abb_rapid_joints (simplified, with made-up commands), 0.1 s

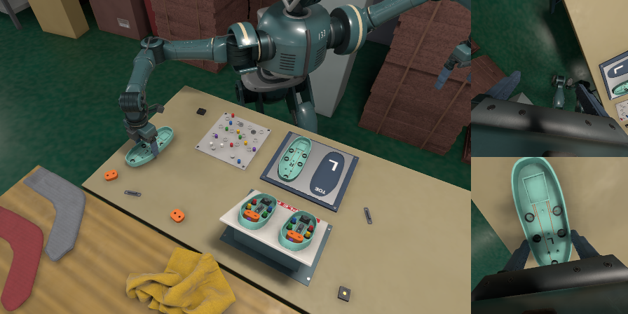R joints 94 113 -92 97 -91 93 37, 228 -626 32, 0 0 -100, 80 60 0, 79. L joints -31 139 39 78 130 -96 19, 471 342 271, -1 -1 -100, 0 -100 1, 110. Torso joints 261. Base. Camera 1048 -539 897, -61 18 -77, 29 96 -1
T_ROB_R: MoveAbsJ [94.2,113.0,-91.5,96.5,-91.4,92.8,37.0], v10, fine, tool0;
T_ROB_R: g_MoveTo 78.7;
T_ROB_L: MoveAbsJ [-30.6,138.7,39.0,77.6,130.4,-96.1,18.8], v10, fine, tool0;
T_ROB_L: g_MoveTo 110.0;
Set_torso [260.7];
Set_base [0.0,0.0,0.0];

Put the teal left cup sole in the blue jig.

T_ROB_R: MoveAbsJ [97.8,111.8,-87.3,97.6,-91.6,100.4,38.8], v200, fine, tool0;
T_ROB_R: g_MoveTo 68.7;
T_ROB_L: MoveAbsJ [-30.7,138.4,38.9,78.0,130.3,-95.7,18.9], v20, fine, tool0;
Set_torso [263.5];
Set_base [-0.1,0.1,0.0];
